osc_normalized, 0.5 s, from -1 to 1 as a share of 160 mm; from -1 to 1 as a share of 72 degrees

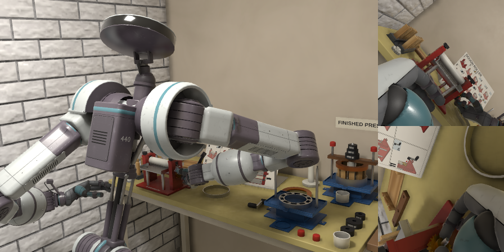R 474 223 85, 9 100 1, 65 -5 -76, 4, tips 24 40 133, 27 74 135, 9 56 79. L 135 369 83, 46 -89 -4, -89 -46 -3, 60, tips 21 -18 153, 30 -98 155, 6 -98 154. Base. Camera -765 -931 675, 74 64 -20, 65 -76 -5

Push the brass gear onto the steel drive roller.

[0.005, 0.077, 0.005, 0.000, 0.000, 0.000, 1.00, 0.000, 0.000, 0.000, 0.000, 0.000, 0.000, 0.000, 0.000, 0.000, 0.000, 0.000, 0.000, 0.000, 0.000, 0.000, 0.00, 0.000, 0.000, 0.000, 0.000, 0.000, 0.000, 0.000, 0.000, 0.000, 0.000, -0.002, -0.001]
